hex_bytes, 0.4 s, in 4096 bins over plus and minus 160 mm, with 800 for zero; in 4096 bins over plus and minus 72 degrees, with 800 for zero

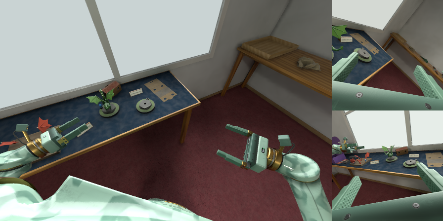R 214 406 206, -85 7 51, 52 0 86, 110. L -357 422 284, 63 7 77, 73 -41 -55, 110. Base. Camera 684, 0 76 64, 100 0 0

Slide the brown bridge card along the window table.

800800800800800800000800800800800800800000A8C704959
